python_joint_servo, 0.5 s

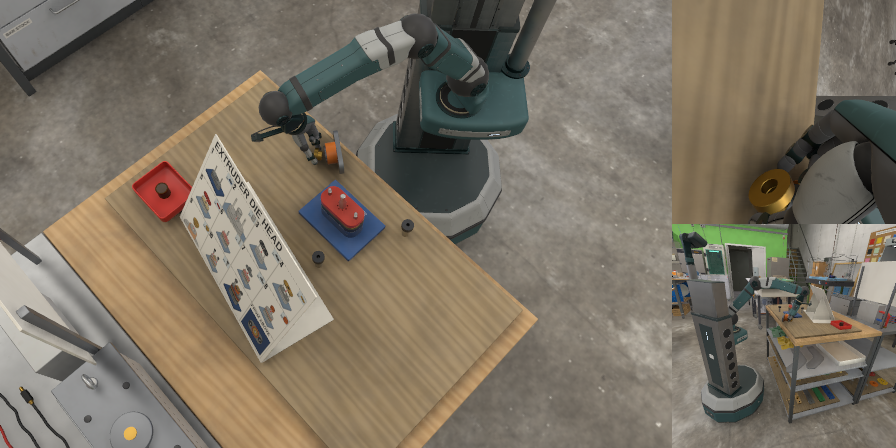R joints 61 32 71 104 114, 320 -409 840, 41 40 -82, -91 13 -39, 27, tips 15 17 124, 15 76 125, 6 44 75. Torso joints 356. Base. Camera 1072 -354 2137, -39 0 -92, -3 100 1
arm.servo_j([1.056, 0.561, 1.242, 1.811, 1.990])
arm.gripper.move(0.027)
arm.move_thumb(0.015, 0.017, 0.124)
arm.move_index(0.015, 0.076, 0.125)
arm.move_middle(0.006, 0.044, 0.075)
torso.move(0.356)
base.move(0.000, 0.000, 0.000)

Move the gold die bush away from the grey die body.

arm.servo_j([1.059, 0.564, 1.238, 1.809, 1.987])
arm.gripper.move(0.018)
arm.move_thumb(0.016, 0.025, 0.124)
arm.move_index(0.016, 0.066, 0.125)
arm.move_middle(0.006, 0.044, 0.073)
